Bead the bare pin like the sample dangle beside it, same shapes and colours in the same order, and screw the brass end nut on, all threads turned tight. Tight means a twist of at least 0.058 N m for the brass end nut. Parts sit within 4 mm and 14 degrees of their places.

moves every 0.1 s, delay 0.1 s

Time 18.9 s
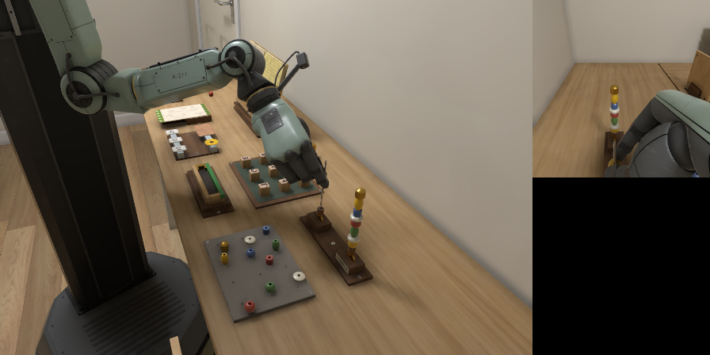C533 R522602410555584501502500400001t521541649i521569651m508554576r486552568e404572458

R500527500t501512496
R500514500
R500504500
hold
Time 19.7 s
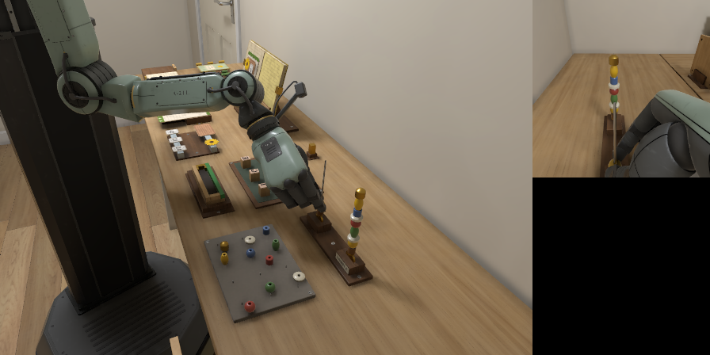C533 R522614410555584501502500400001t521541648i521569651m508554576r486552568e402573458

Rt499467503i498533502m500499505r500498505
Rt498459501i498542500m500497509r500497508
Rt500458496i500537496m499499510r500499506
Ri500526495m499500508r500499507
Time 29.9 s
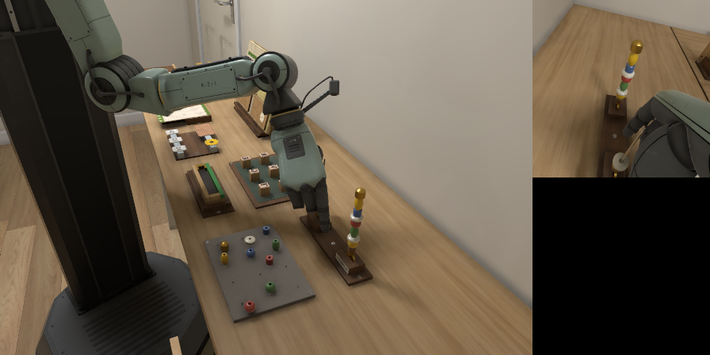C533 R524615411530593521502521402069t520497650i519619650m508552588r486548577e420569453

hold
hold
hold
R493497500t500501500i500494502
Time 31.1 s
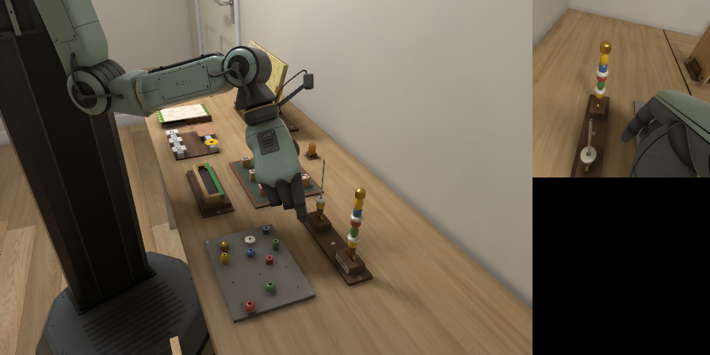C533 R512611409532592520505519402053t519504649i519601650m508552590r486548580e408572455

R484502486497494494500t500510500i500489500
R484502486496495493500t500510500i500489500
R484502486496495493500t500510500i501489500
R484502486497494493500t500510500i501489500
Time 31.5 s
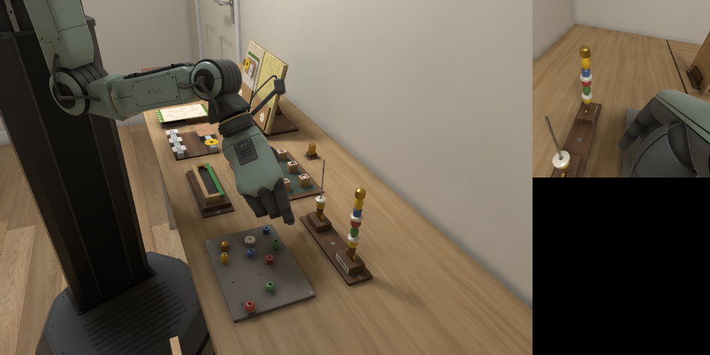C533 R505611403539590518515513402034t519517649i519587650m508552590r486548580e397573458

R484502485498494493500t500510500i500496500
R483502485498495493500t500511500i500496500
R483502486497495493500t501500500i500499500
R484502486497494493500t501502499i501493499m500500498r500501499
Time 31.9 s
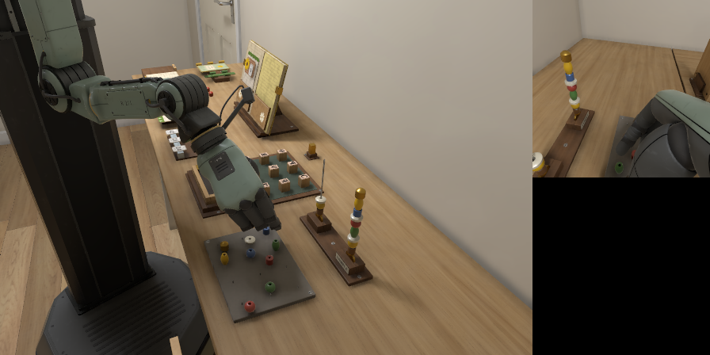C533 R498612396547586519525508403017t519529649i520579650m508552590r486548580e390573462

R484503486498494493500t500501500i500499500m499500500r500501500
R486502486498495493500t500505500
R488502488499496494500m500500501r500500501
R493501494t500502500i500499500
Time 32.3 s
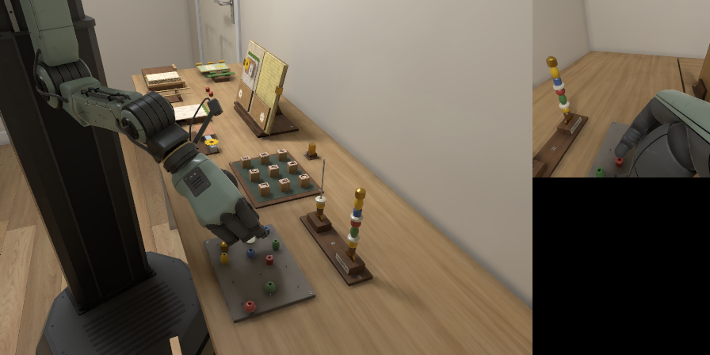C533 R491613390554581521534501406013t520532649i521576650m508552589r486549579e386573467

Rt500505499i501495499m500500498r500500498
R501500500499500500500t500501500i500501500m500500501r500499500
R501500500t500501500m500500501
Ri499503501m500500501r500500501
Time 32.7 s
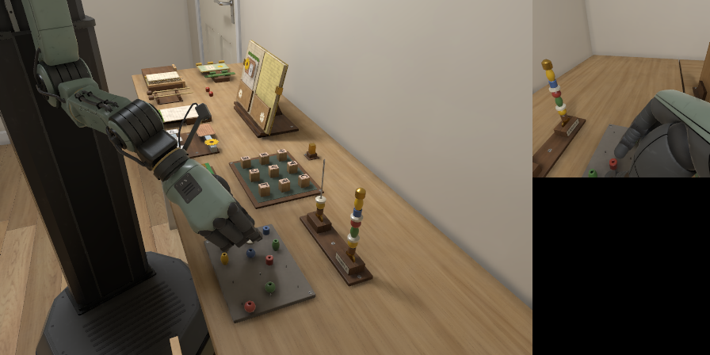C533 R490613388556580521536500407008t520536648i521573649m508552588r486549579e386573467

R501500501
R508505503
R515510506
R519513507
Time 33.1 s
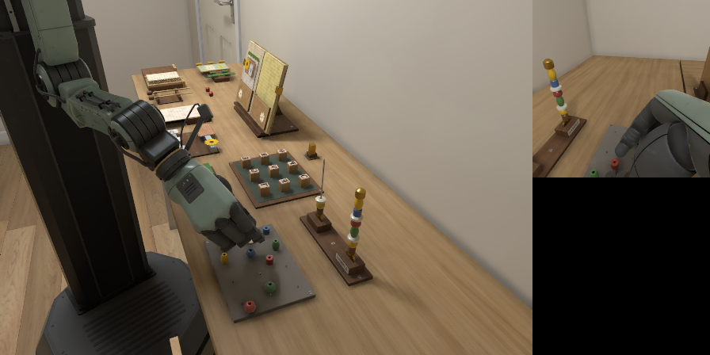C533 R491614389556580521536500407010t520535649i521577650m508552590r486548580e386573467

R518515506
R513516505
R508515503
R504512502
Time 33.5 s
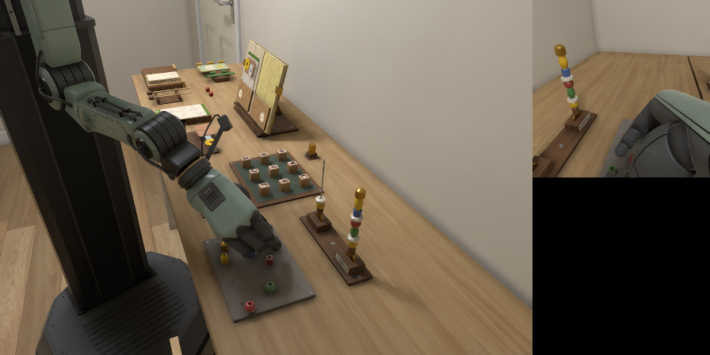C533 R499620392556580521536500407010t520535649i521577650m508552590r486548580e388573464

R501510501
R500507500
hold
hold
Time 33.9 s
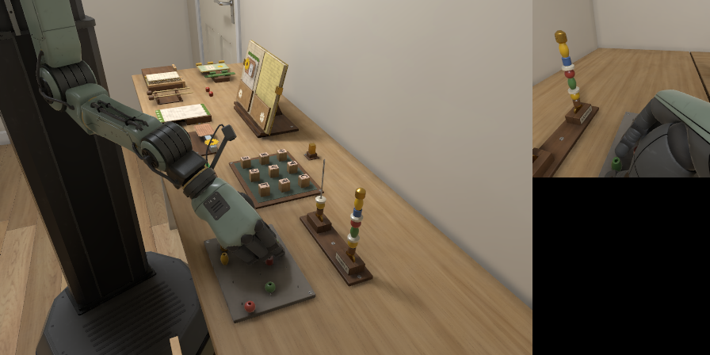C533 R500625392556580521536500407010t520535649i521577650m508552590r486548580e389573463

hold
Rt500504500i501496500
Rt500505500i501494500
R499500500t500505500i501494500
Rt499505500i500494500
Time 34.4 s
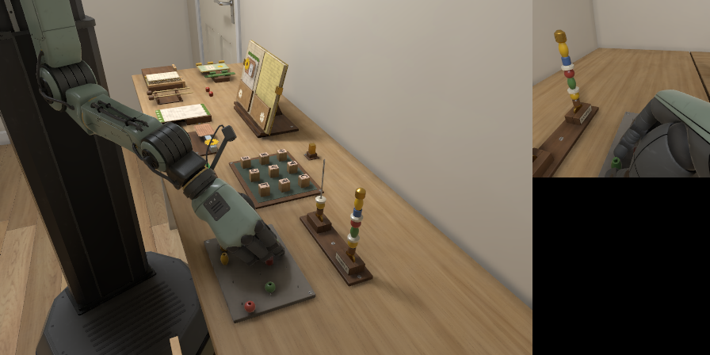C533 R500625392556580521536500407005t520539649i521572651m508552590r486548580e389573463

Ri500494500
Rt500503499i500496499
Rt501507497i502492496m500500497r500500497
Rt501512496i502488495m500500496r500500496
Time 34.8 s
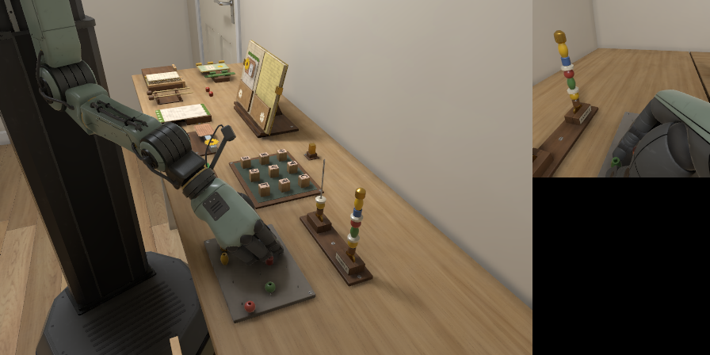C533 R499625392556580521536500407002t519540649i521570651m508552590r486548580e389573463

Rt501513496
Rm500500496r500500497
Rm500500496r500500497
Rm500500496r500500497
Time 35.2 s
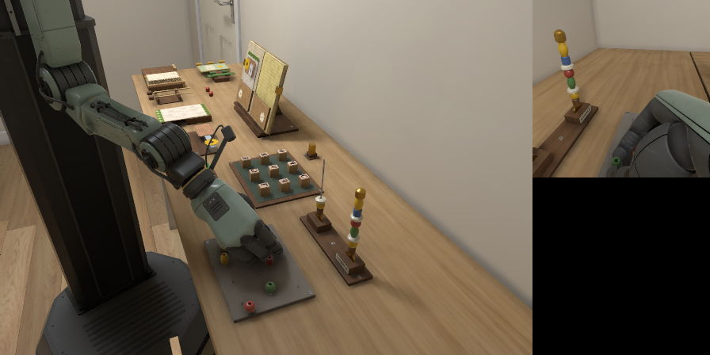C533 R499625392556580521536500407001t520541648i522569650m508553585r486549575e389573463

Rm500500496r500501497
Rm500500496r500501497
hold
Rm500500497r500501497
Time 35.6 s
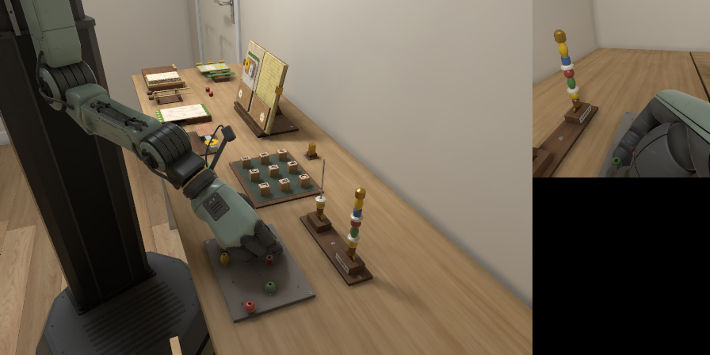C533 R499625392556580521536500407001t520541648i522569650m508553580r486550571e389573463

R500497500
R500491500m500501497r500501498
R500483501
R500475501t502512496r500501499
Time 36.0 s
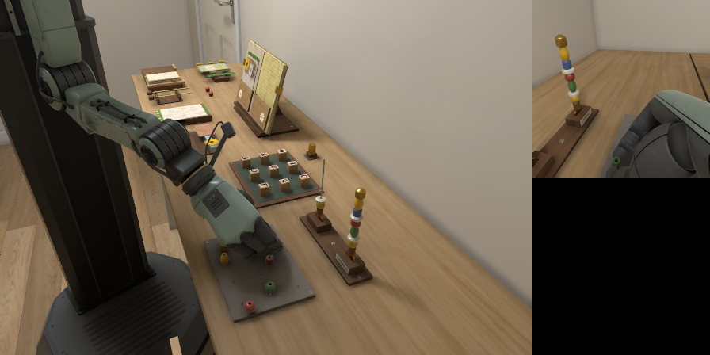C533 R499622392556580521536500407001t520541648i522569650m508553577r486551569e389573464

R502469506500503500500
R506464516500508500500
R508461523501512500500
R509461527501513500500
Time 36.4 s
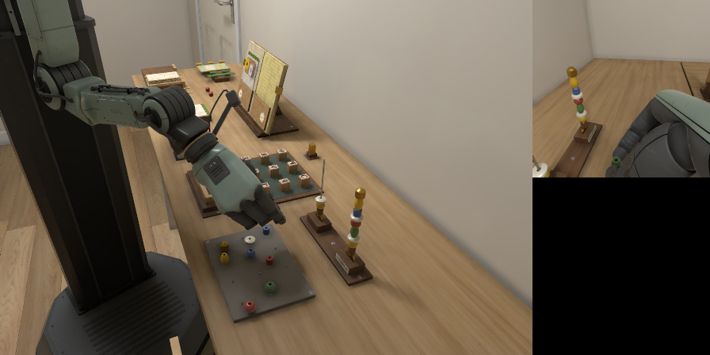C533 R501608397558580516528500404001t521541648i522569650m508554576r486551568e387573465

R511462527500514500500
R515462525500513500500
R520462522500511500500
R522470515500507500500
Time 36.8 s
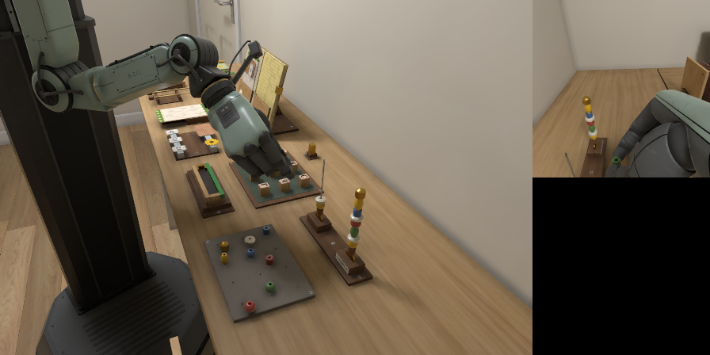C533 R506590407560580504507499400001t521541648i522569650m508554576r486551568e387573462

R521480508501503501500
R513490503501501501500
hold
R500500500t500511497
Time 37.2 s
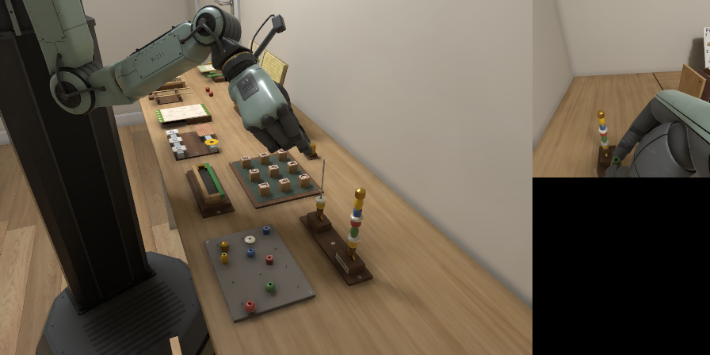C533 R513583410560580501501500400001t521541648i522569650m508554576r486551568e398573459

hold
R501500500
R510500500
R520501500
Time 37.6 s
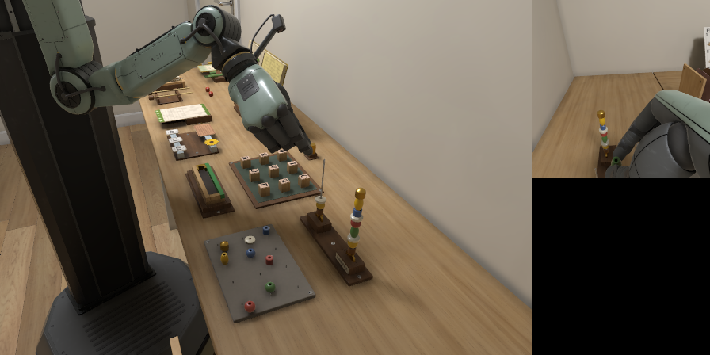C533 R514583410560580501502500400001t520541648i522569650m508554576r486551568e398573459

R521504500
R516508500
R508508500
R502507500
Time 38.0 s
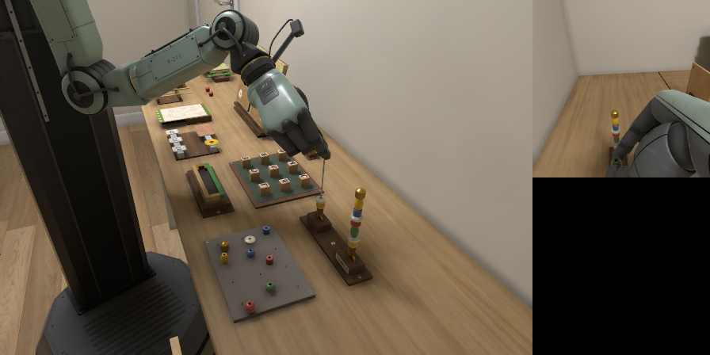C533 R522585410559580501502500400001t520541648i522569650m508554576r486551568e405572458

R499507500
R499508500
R500515500
R500524500
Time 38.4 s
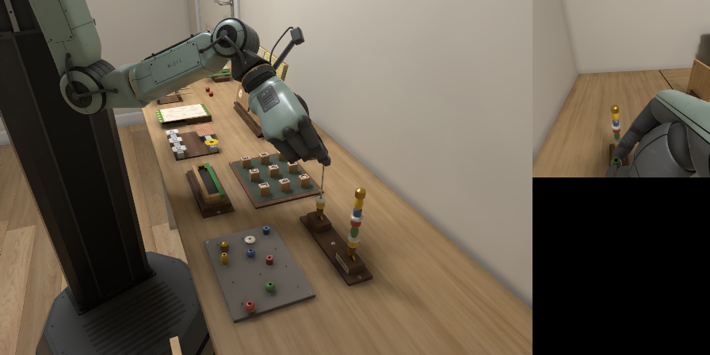C533 R522589410560580501502500400001t520541648i522569650m508554576r486551568e404572458

R500533500
R500536500
R499532500
R499525500
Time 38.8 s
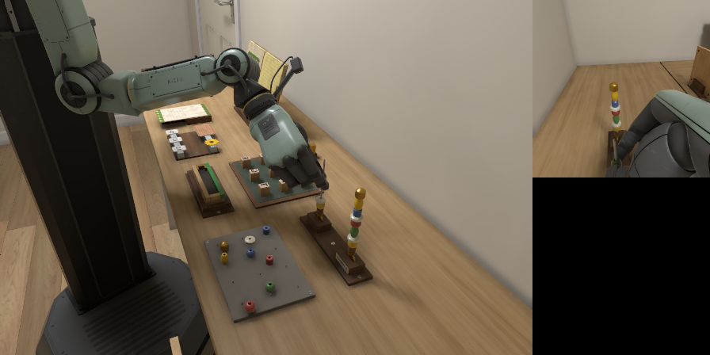C533 R522603410560580501502500400001t520541648i522569650m508554576r486551568e401573459

R500514500
hold
hold
Rt500509497i502491497
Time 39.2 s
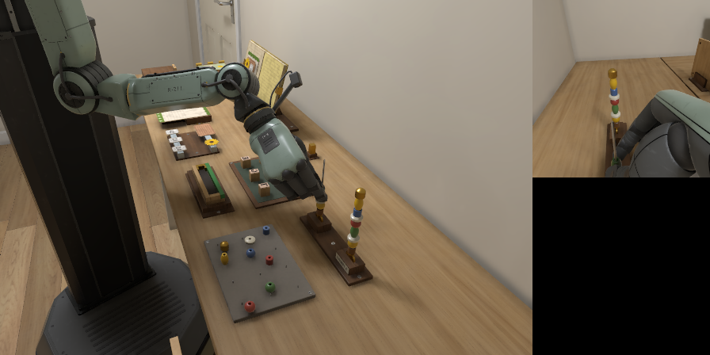C533 R522608410560580501502500400001t520541648i522569650m508554576r486551568e400573459

Rt500504499i501497499
Rt500499500i500501500
hold
Rt500499500
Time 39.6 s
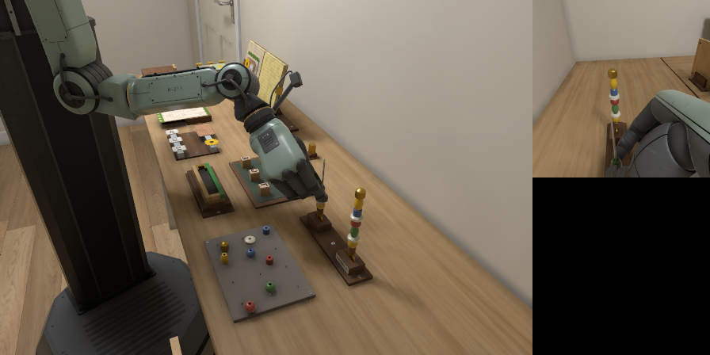C533 R522608410560580501502500400003t520540648i522570650m508554576r486551568e400573459

Rt500499500i500501500
Rt500497500i499503500
Rt500494500i499508500m500500502r500499503
Rm500496505r500499506
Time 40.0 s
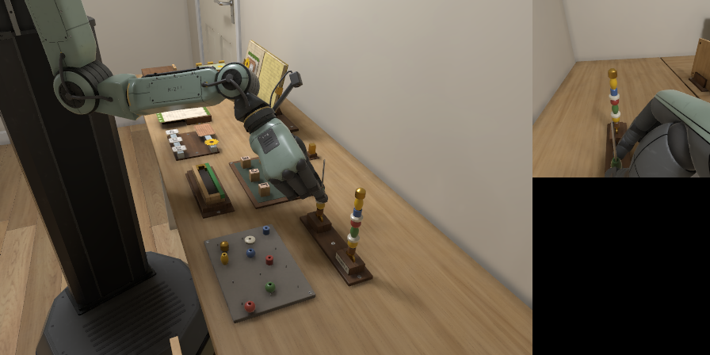C533 R522608410560580501502500400006t520538648i521572650m508554576r486551568e400573459

Rt499497500m500500507r500499506
Rm500500505r500499507
Rm500503506r500499506
R498499500m500500507r500498505
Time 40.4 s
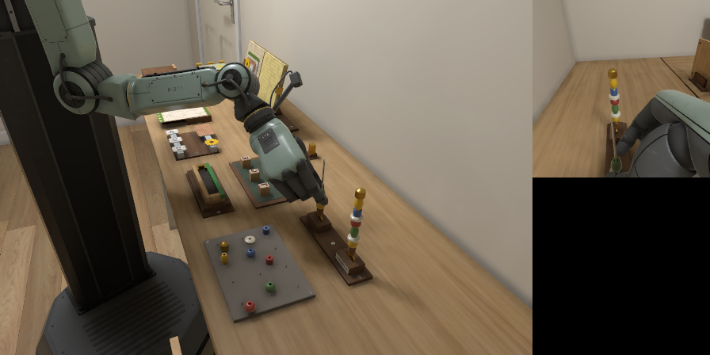C533 R522608410560580501502500400013t519533648i521579650m508553582r486550576e400573459

R488496500
R477492499500501500500
R470492491500505499500
R468496481500511499500m500500501
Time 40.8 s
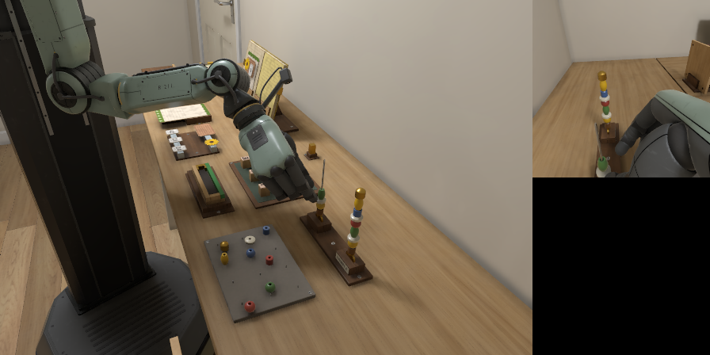C533 R515606410560580500500500400013t519533648i521579650m508552589r486548579e396573460

R472502475500515500500
R477506472500518500500
R479508471500519500500
R479507470499519500500
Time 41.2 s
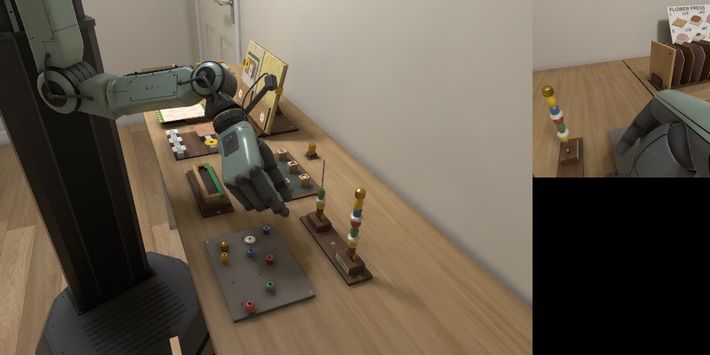C533 R503607398559580487477501403013t519533648i521579650m508552590r486548579e391573461

R478506470499519500500
R478507471500519500500
R479507470500519500500
R480507470499519500500
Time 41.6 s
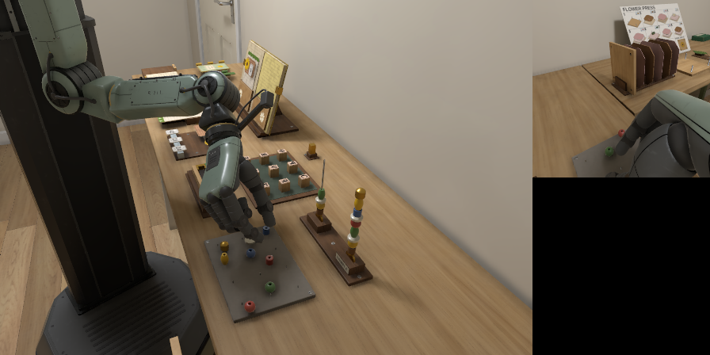C533 R493610384553579470451501413013t519533648i521579650m508552590r486548579e394573460

R480507470499519500500
R480506471499518500500
R484505477500515500500
R489503483500511500500
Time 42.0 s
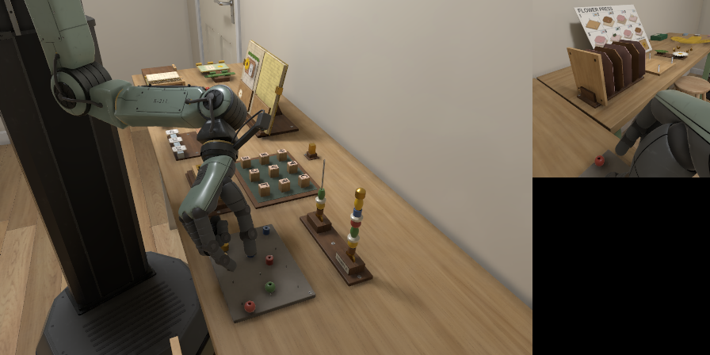C533 R484613371544579457429500429013t519534648i521579650m508552590r486548579e400573457

R494502491499506501500
R498500497
R500500500500501500500
hold
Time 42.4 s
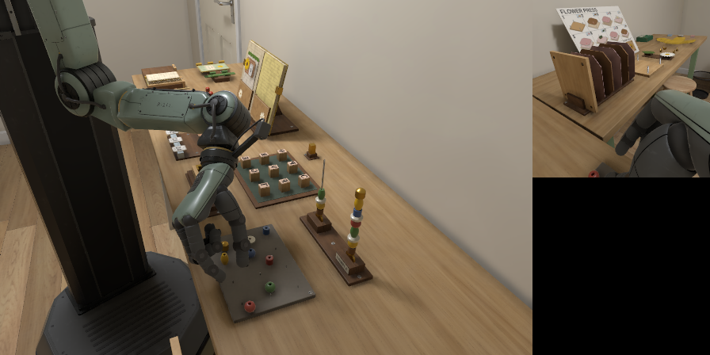C533 R481613367540578453424500435013t519534648i521579650m508552590r486548579e403572455

hold
R506505494
R511510488
R513513485
